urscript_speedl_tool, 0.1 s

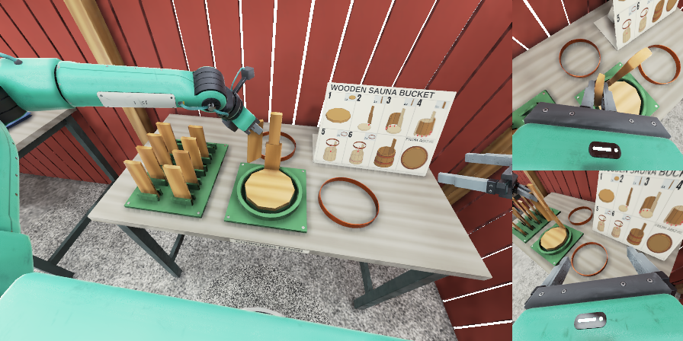R 449 324 302, -44 54 72, 85 1 52, 110. L 1 368 507, 49 77 40, 57 7 -82, 13. Base. Camera 1388, 0 74 67, 100 0 0

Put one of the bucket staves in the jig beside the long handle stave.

speedl(in_tool([0.000, 0.000, 0.000, 0.00, 0.00, 0.00]), a=5) # right
rq_move(0) # right
speedl(in_tool([-0.046, 0.021, 0.061, -0.20, 0.02, 0.24]), a=5) # left
rq_move(255) # left
set_base([0.000, 0.000, 0.00])
